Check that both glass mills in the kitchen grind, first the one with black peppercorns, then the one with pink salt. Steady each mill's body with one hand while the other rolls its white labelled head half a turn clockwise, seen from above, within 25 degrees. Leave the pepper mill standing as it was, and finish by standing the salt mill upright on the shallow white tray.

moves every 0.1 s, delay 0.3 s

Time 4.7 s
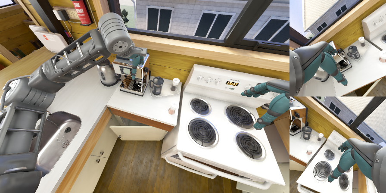C555 R585570285500600500530500595096t515488623i521606624m504606625r487607622e631568203 L492582345500600501471501404096t515512623i521394624m504394625r487393622e404571297

hold
B505500499
B517500496
B533500493
B546500490
B554501489
B555501488
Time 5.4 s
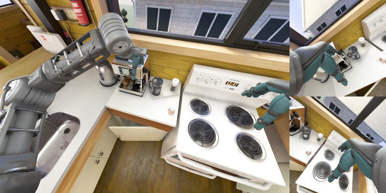C555 R583565287500600500530500595096t515488623i521606624m504606625r487607622e629562204 L491577347500600500471500404096t515512623i521394624m504394625r487393622e402565297

B550501489
B539502491
B524501495
hold
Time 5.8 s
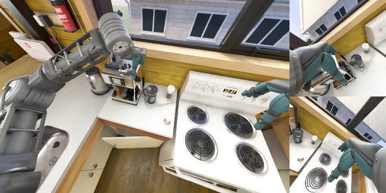C555 R583564288500600501531500595096t515488623i521606624m504606625r487607622e627562204 L491576350500600501470501405096t515512623i521394624m504394625r487393622e401565299

hold
hold
hold
hold
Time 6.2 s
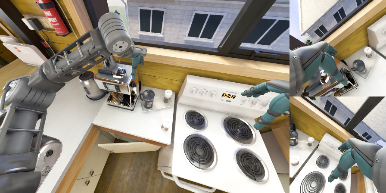C554 R584569285500600500530500595096t515488623i521606624m504606625r487607622e629567203 L491581346500600500470501404096t515512623i521394624m504394625r487393622e403570297

hold
hold
Lm500503500
Li498500500m500520498r500513502
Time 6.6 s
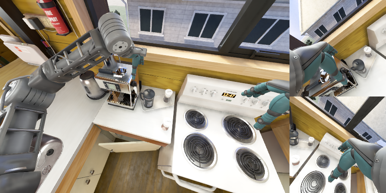C555 R583565285500600500530500595096t515488623i521606624m504606625r487607622e628563203 L491578346500600501470501405096t515512623i521394624m504394625r487393622e402566298

Li496500500m500547483r501546492
Li495500500m502556459r502561468
Lm502539454r502549450
Li498500500m502515467r502522458
hold
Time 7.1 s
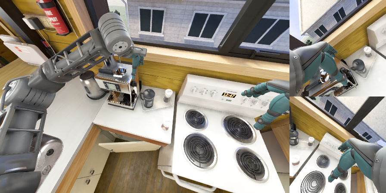C555 R583565285500600500530500595096t515488623i521606624m504606625r487607622e628563203 L491578346500600501470501405091t515512623i519394624m504418622r488412623e402566298

Lr500501493
Rt500502501i500498501m500498500r500498500 Lt500498501i500502501r500499494
R499503502501502501500t500505501i500495501m500495500r500495500 L502502501500501500500t500491502i500509502
R497507505502504502500t500504501m500495500 L505504501500502500500t500486503i500514503m500500498
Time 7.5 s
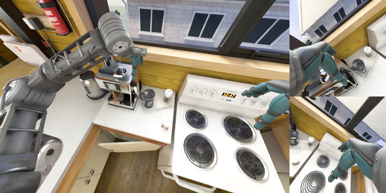C555 R583565285500600500530500595096t515488623i521606624m504606625r487607622e628563203 L491578346500600501470501405072t515512623i516395624m506456575r490461572e402566298

R495514509503507503500t500507501i500494500m500495500r500495500 L508508503500503500500t500494501i500507501m500500499
R493520513505511504500i500495500m500495500r500495500 L512512504500505500500m500500501
R491525516507513505500t500503500i500499500m500499500 L515515505500507500500i499498499m500500501
R489528519508514505500t500511501i500495501m500497500 L517516505500507500500
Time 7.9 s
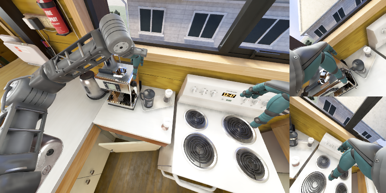C555 R582567286498600502533499594094t515492624i521601625m504602625r488602622e628564203 L492578346500600500469501405060t515505625i516403626m506456574r490460566e403567298

R489530519508515506500t500501500i500498500m500499500r500499500 L517517506500507500500t500500499
R488531520508515506500t500508501i500494501m500496500 L517517506500508500500t500493501i501509501m500500499
R488531520509515506500t500495499i500502499m500499500 L517518505500509500500t499501500i501500500m500501500
R488532520509515506500 L518519506500509499500t500493501i501507501m500500499r500500499
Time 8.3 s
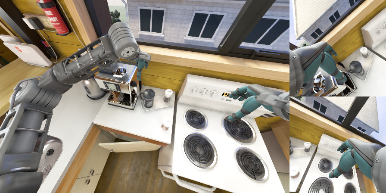C555 R578577293493599512550493586084t515499625i521597626m504599625r488598622e628568206 L498584348500600500460500408058t515503625i515405626m506456574r490460566e406570299

R487533520509514506500 L519518506500509499500t500504499i500495499m500500501r501500500
R487533521509514506500 L519519506500509500500t500498500i499503500m500499500r500500499
R487534522510514506500 L520519506500509500500t500491500i500510500m500500497r500500498
R487535523510514506500 L521520507500509500500t500501499i500497499m500501500r500500501
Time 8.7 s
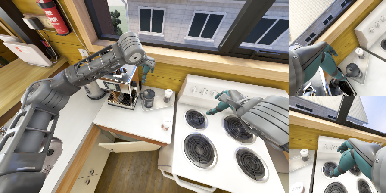C555 R573590302488596526569489571081t515499625i521595625m504596625r488597622e625574212 L505592351500600500449500414053t515501625i516408626m506457574r490460566e411573300

R486535523510514506500 L522521508500510500500i500493499m500500501r500500501
R486535524510514507500 L523522508501511499500m500500502e517507502
R486536524510513507500e482520521 L525522508501511499500e519506501
R486537525511513507500e483508522 L526523509500511500500
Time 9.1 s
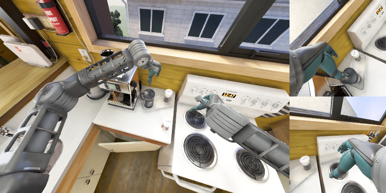C555 R567605313487590542583487554084t515497624i521596625m504596625r488597622e621583221 L514601354500600500438500422044t515495625i515414626m506457572r490460565e417577302

R486537526511513507500e482499525 L528524509500512500500
R485538527511512508500e479497527 L529524510500513499500
R485539528511511508500e476497528 L529525511501512499500
R485539529510510508500e472497529 L530526510501511500500
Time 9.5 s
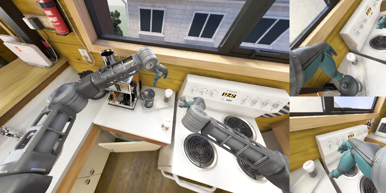C555 R561620324488581558594490534084t515497624i521596625m504596625r488597622e613590230 L525610357500600500425499433056t515501624i515405625m506457574r490460566e427580302

R486538527507507506500e471497527 L529525509500509500500
R487534525505505504500e471497524 L526522509500507499500
R490526519503503502500e476495519 L519517507
R493517513501501501500e482493514 L512511505501501500500
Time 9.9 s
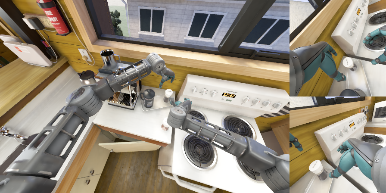C555 R555637337490569571599497517084t515497624i521596625m504596625r488597622e602589242 L538621362500600500414500448056t515502624i515405625m506457574r490460566e441583301

R497509506e491495507 L506505503
R499503502e496499503
L500500500
hold
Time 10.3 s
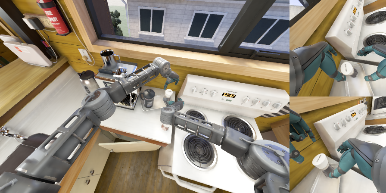C555 R550649346491565575599500512084t515497624i521596625m504596625r488597622e592587251 L546629364500600499411500454056t515502624i515405625m506457574r490460566e455584298

hold
hold
R498506507t500506500i500493500m500495500r500495500e491498506 L500508500
R497513516e483494511 L499517500
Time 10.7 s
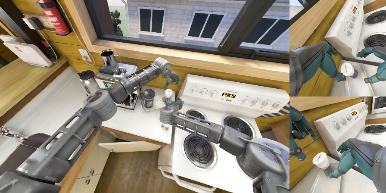C555 R550649346491565575599500512084t515497624i521596625m504596625r488597622e591587252 L547629365500600500411500454056t515502624i515405625m506457574r490460566e456584298

R495518524t500505500i500493500m500495500r500495500e473496515 L498525499
R495521527t500505500i500493500m500495500r500495500e469503514 L498528499
R495519524t500505500i500493500m500495500r500495500 L499525499
R496514518t500505500i500494500m500495500r500495500 L500520499
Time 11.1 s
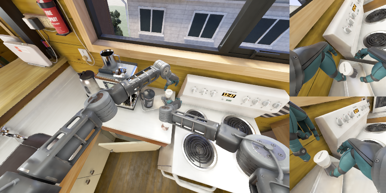C555 R549653351491565575599500512073t515503624i521590625m504592625r488593622e587586254 L547634365500600500411500454056t515502624i515405625m506457574r490460566e456586297

R498509513t500505500i500494500m500495500r500495500 L501514500
R498506511t500505500i500495500m500495500r500495500 L500511500
R499505510t500504500i500495500m500495500r500495500 L500509500
R498504509t500504500i500496500m500495500r500495500 L500509500
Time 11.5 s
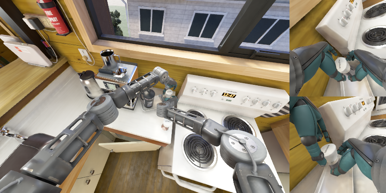C555 R547661360491565575599500512061t515508624i521582625m504586625r488587622e576589258 L546644364500600500411500454056t515502624i515405625m506457574r490460566e456591296

R500503505t500504500i500495500m500495500r500495500 L500506500
Rt500504500m500495500r500495500
Rt500504500i500496500m500495500r500495500 L500500500
Rt500504500i500496500m500495500r500495500
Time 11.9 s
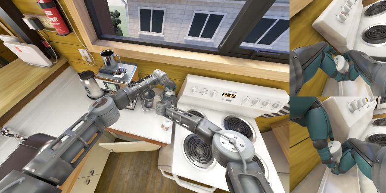C555 R547663365491565575599500512050t515513624i521576625m504580625r488581622e571592259 L546648364500600500411500454056t515502624i515405625m506457574r490460566e457592295

Rt500504500m500495500r500495500
Rt500499500i500496500m499500500r500495500
Rt500505499i500499500m500499499r500494500
Rt501514498i500496499m500497499r500496500
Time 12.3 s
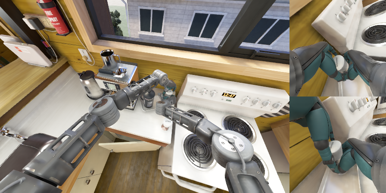C555 R547663365491565575599500512042t515516624i521571625m504575626r488574622e570592259 L546649364500600500411500454056t515502624i515405625m506457574r490460566e457593295

Rt501523496i500492498m500494499
Rt501523496i500490498m500494499r500496499
Rt500523495i500489497m500492498
Ri499488497
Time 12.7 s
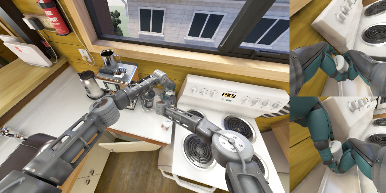C555 R547663365491565575599500512039t516517624i521570625m504574625r488571622e570592259 L546649364500600500411500454056t515502624i515405625m506457574r490460566e457593295

hold
Ri499489498
hold
hold
hold
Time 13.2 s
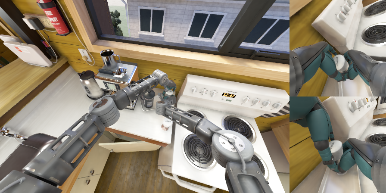C555 R547663365491565575599500512038t516519625i521569625m504573625r487571622e570592259 L546649364500600500411500454056t515502624i515405625m506457574r490460566e457593295

hold
hold
Rt498522495
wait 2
Lt500494500i500506500
hold
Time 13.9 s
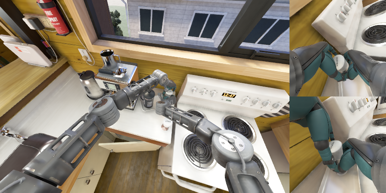C555 R547663365491565575599500512038t516518625i521569625m503573625r487571622e570592259 L546649364500600500411500454056t515502624i515405625m506457574r490460566e457593295

Lt500494500i500506500
Lt500494500i500506500
Lt500494500i500506500
Lt500495500i500506500
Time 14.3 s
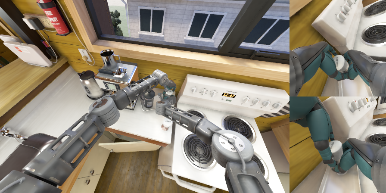C555 R547663365491565575599500512038t516518625i521569625m503573625r487571622e570592259 L546649364500600500411500454048t515497624i515411625m506457574r490460566e457593295

Lt500495500i500505500
Lt500495500i500505500
Li500505500
Lt500496500i500505500
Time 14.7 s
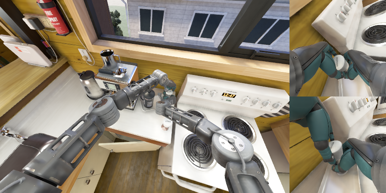C555 R547663365491565575599500512038t516518625i521569625m503573625r487571622e570592259 L546649364500600500411500454038t515490624i515418625m506457574r490460566e457593295

Lt500501500i500501500
R500501500 Lt500494500i500506500m500500499r500500499
Lt501488499i501512499m500500497r500500497
Lt501484498i502515497
Lm500500497r500500497
Lt501483498i502517497m500500497r500500497
Lm500500497
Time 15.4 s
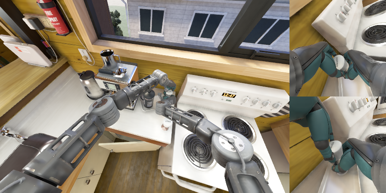C555 R547663365491565575599500512038t515518625i521569625m503573625r487571622e570592259 L546649364500600500411500454031t515486624i515423626m506456573r490460565e457593295

Lm500500497r500500497
Lm500500497r500499497
hold
Lm500500497r500499498
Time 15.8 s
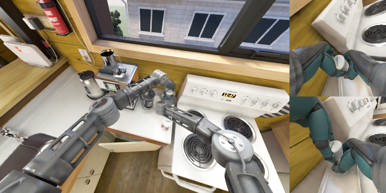C555 R547663365491565575599500512038t515518625i521569625m503573625r487571622e570592259 L546649364500600500411500454030t515485624i515423625m506456569r490460561e457593295

Rt498522494m501493498r501495499
hold
Lm500499498r500499499
hold
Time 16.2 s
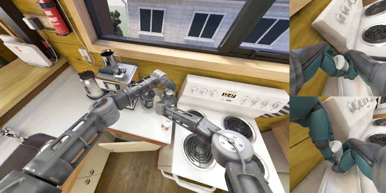C555 R547663365491565575599500512038t515518625i521569625m504573625r487571622e570592259 L546649364500600500411500454030t515485624i515423625m506456565r490459557e457593295

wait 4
Lt501491499i501509499m500500501r500500501
Lt500504500i500496500m500500502r500501502
Lt500505500i500495500m500500503r500501503
Lt501504500i499496500m500500503
Lt502502500i498498500r500500502
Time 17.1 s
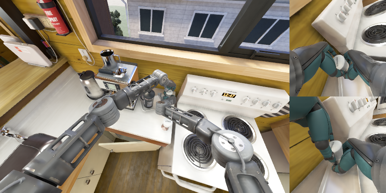C555 R547663365491565575599500511038t515518624i521569625m504573625r488571622e570592259 L546649364500600500411500454032t515486624i515423625m506455563r490458557e457593295

Lm500500502
Lt502499500i499502500r500500502
Lt501492500i500508500m500500502
Lt501484499i502516499
Lt500479497i503520497
